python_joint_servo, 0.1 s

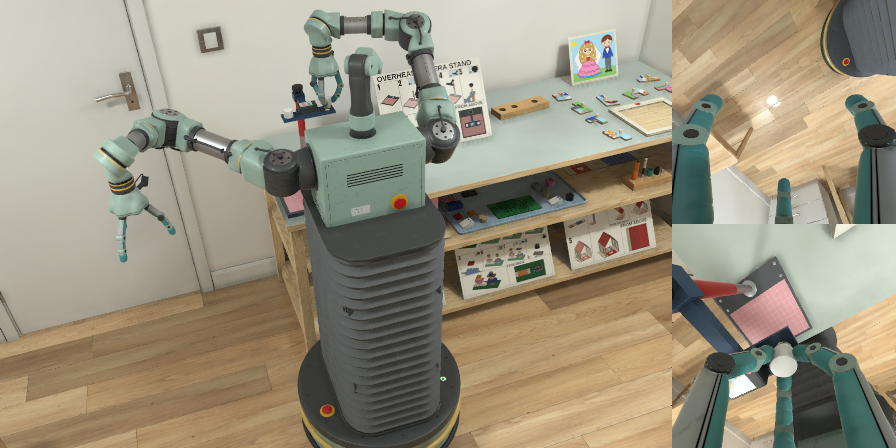R joints 122 13 -98 86 -95 112 4, 463 -9 336, 0 0 -100, -86 -52 0, 23, tips 0 -20 146, 17 9 146, -16 9 146. L joints 102 42 65 113 29 127 66, 49 608 252, 0 0 -100, 0 -100 0, 142, tips 0 82 147, 71 -41 147, -71 -41 147. Torso joints 254. Base. Camera -1361 399 1216, 79 -17 -59, -27 -96 -7
right.servo_j([2.136, 0.219, -1.709, 1.509, -1.664, 1.956, 0.077])
right.gripper.move(0.023)
right.move_thumb(0.000, -0.020, 0.146)
right.move_index(0.017, 0.009, 0.146)
right.move_middle(-0.016, 0.009, 0.146)
left.servo_j([1.785, 0.729, 1.130, 1.974, 0.512, 2.223, 1.155])
left.gripper.move(0.142)
left.move_thumb(0.000, 0.082, 0.147)
left.move_index(0.071, -0.041, 0.147)
left.move_middle(-0.071, -0.041, 0.147)
torso.move(0.254)
base.move(0.000, 0.000, 0.000)

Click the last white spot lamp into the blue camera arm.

right.servo_j([2.130, 0.219, -1.710, 1.512, -1.667, 1.950, 0.082])
right.gripper.move(0.008)
right.move_thumb(0.000, -0.004, 0.138)
right.move_index(-0.002, -0.004, 0.134)
right.move_middle(0.001, -0.004, 0.135)
